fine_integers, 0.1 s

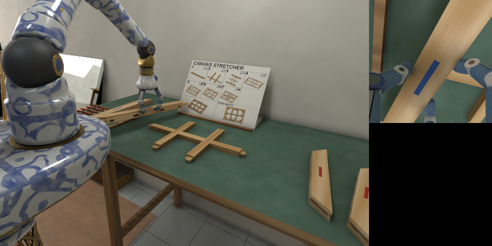R 528 92 87, -1 0 -100, -24 -97 0, 64, tips 0 -35 150, 38 20 147, -37 20 146. Base. Camera -183 -537 404, 79 48 -38, 53 -85 3
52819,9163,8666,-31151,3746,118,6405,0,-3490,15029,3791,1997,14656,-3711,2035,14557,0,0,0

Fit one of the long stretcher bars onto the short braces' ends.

53130,7521,8790,-30349,8325,97,4930,0,-1549,14492,3203,662,14401,-3094,670,14284,-3,-4,-2
